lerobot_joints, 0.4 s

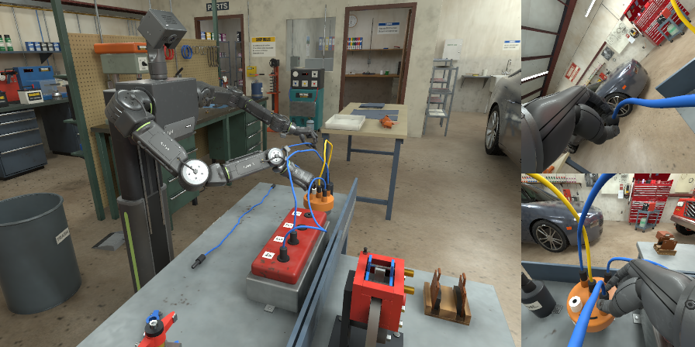R joints 43 -1 -55 71 10 -53 85, 607 135 157, 13 61 -78, 97 -23 -2, 9, tips 13 25 104, 13 56 105, 5 37 54, -8 34 48, -18 35 43. L joints -21 83 -4 103 -6 -30 89, 518 524 216, 46 23 -86, -85 -18 -50, 11, tips 13 -26 104, 20 -49 106, 6 -50 104, -8 -36 47, -18 -35 43. Torso joints 824. Base. Camera 892 -1021 647, -37 86 -35, 92 38 -2
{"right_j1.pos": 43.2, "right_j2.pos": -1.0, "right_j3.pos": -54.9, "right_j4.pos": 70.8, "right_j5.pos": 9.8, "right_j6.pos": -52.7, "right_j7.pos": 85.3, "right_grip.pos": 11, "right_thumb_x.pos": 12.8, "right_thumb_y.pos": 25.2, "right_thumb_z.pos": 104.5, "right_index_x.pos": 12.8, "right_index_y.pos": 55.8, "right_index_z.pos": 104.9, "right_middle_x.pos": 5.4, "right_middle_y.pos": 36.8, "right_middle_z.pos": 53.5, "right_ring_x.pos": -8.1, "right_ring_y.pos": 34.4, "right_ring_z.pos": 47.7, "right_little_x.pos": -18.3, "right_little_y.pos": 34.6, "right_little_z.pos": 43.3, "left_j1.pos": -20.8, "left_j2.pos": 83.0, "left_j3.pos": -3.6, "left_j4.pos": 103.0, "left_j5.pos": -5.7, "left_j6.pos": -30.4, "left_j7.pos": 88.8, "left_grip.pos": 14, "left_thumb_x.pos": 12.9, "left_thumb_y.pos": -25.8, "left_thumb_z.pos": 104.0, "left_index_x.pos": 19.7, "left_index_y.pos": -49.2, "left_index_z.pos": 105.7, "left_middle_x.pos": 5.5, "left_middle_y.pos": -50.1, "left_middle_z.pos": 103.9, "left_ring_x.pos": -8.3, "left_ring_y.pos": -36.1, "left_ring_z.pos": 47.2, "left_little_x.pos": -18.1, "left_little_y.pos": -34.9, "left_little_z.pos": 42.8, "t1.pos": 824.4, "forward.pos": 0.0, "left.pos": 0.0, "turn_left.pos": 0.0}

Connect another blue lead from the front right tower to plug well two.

{"right_j1.pos": 43.6, "right_j2.pos": -0.9, "right_j3.pos": -54.5, "right_j4.pos": 72.5, "right_j5.pos": 9.3, "right_j6.pos": -53.9, "right_j7.pos": 85.3, "right_grip.pos": 15, "right_thumb_x.pos": 12.7, "right_thumb_y.pos": 21.8, "right_thumb_z.pos": 104.4, "right_index_x.pos": 12.8, "right_index_y.pos": 57.1, "right_index_z.pos": 104.9, "right_middle_x.pos": 5.4, "right_middle_y.pos": 36.8, "right_middle_z.pos": 58.6, "right_ring_x.pos": -8.1, "right_ring_y.pos": 33.4, "right_ring_z.pos": 52.7, "right_little_x.pos": -18.3, "right_little_y.pos": 33.6, "right_little_z.pos": 46.3, "left_j1.pos": -20.8, "left_j2.pos": 83.0, "left_j3.pos": -3.6, "left_j4.pos": 103.0, "left_j5.pos": -5.6, "left_j6.pos": -30.5, "left_j7.pos": 88.8, "left_grip.pos": 0, "left_thumb_x.pos": 14.9, "left_thumb_y.pos": -38.2, "left_thumb_z.pos": 100.1, "left_index_x.pos": 18.4, "left_index_y.pos": -41.7, "left_index_z.pos": 103.2, "left_middle_x.pos": 5.3, "left_middle_y.pos": -46.4, "left_middle_z.pos": 102.4, "left_ring_x.pos": -8.4, "left_ring_y.pos": -36.4, "left_ring_z.pos": 47.1, "left_little_x.pos": -17.5, "left_little_y.pos": -34.1, "left_little_z.pos": 43.5, "t1.pos": 824.5, "forward.pos": -0.1, "left.pos": -0.1, "turn_left.pos": 0.0}
